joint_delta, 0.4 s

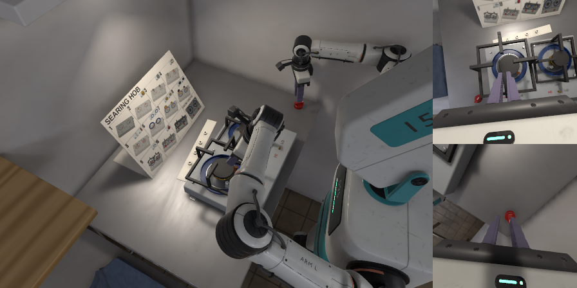R joints 77 97 -81 100 -92 94 -20, 293 -573 87, -14 -5 -99, 38 -92 -1, 28. L joints 115 -1 -97 91 -85 80 -96, 443 -94 214, 34 -5 -94, -14 -99 0, 10. Torso joints 383. Base. Camera 310 416 1032, 20 -55 -81, -94 -33 -1

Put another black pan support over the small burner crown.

R472478472465460488446500 L469467469501459466539491
